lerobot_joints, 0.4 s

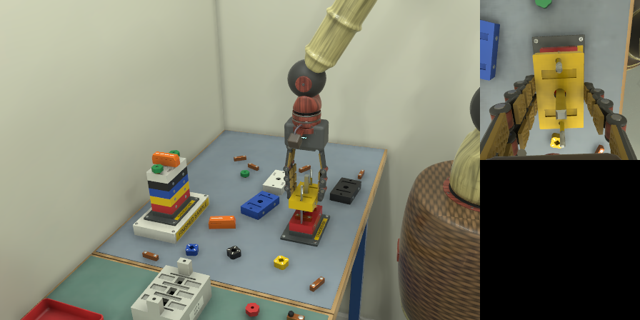R joints -1 -4 40 114 0 31 96, 425 8 110, -1 0 -100, -100 9 1, 57. Torso joints 273. Camera 244 1006 705, 29 -84 -45, -95 -30 -5
{"j1.pos": -1.0, "j2.pos": -4.3, "j3.pos": 40.4, "j4.pos": 113.5, "j5.pos": 0.2, "j6.pos": 30.7, "j7.pos": 95.8, "grip.pos": 43, "t1.pos": 273.1}

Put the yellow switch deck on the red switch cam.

{"j1.pos": -1.0, "j2.pos": -1.3, "j3.pos": 43.5, "j4.pos": 112.6, "j5.pos": 0.3, "j6.pos": 24.7, "j7.pos": 95.7, "grip.pos": 51, "t1.pos": 273.1}
